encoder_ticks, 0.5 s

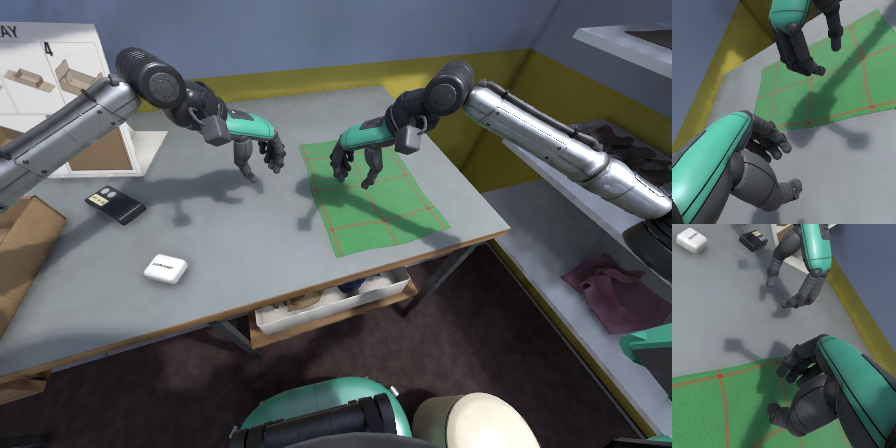R joints 67 57 -53 113 79 -65 -4, 514 -140 881, 0 2 -100, 61 79 1, 33, tips 14 23 124, 21 71 125, 4 71 125, -13 72 122, -28 73 109. L joints 77 35 -61 97 73 -68 -5, 560 32 884, 1 1 -100, -53 85 0, 33, tips 15 -23 124, 21 -71 125, 4 -71 126, -13 -72 121, -27 -73 109. Torso joints 182. Base. Head -12 42. Camera 168 -17 1220, 58 -15 -80, -20 -98 4
2812,2700,1442,3330,2949,1307,1998,33,14,23,124,21,71,125,4,71,125,-13,72,122,-28,73,109,2924,2450,1350,3150,2880,1271,1993,33,15,-23,124,21,-71,125,4,-71,126,-13,-72,121,-27,-73,109,182,0,0,2048,1912,2525

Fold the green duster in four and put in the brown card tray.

2789,2768,1446,3259,2911,1363,2067,33,15,22,124,21,71,125,4,71,125,-13,72,122,-28,73,109,2937,2347,1283,3136,2653,1262,2340,34,15,-22,124,21,-71,125,4,-71,126,-13,-71,121,-27,-74,109,183,0,0,2048,1912,2526
